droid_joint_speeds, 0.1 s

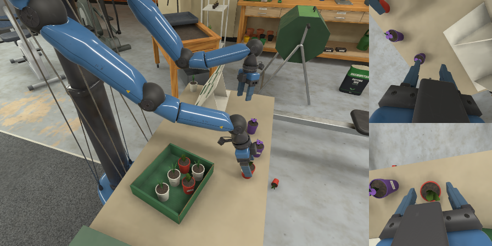R joints -17 38 38 -6 -55 18, 690 -51 866, 37 2 -93, 4 -100 0, 78. L joints 9 30 79 11 -111 -138, 602 254 1005, -1 -18 -98, -73 67 -12, 51. Torso joints 781. Base. Camera 646 -645 1573, -28 70 -65, 93 35 -3

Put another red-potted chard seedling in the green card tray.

[0.00, 0.06, -0.18, -0.01, 0.12, 0.02, 0.46, 0.00, 0.01, -0.03, 0.00, 0.01, 0.00, 0.46, 0.000, 0.000, 0.000, 0.00]
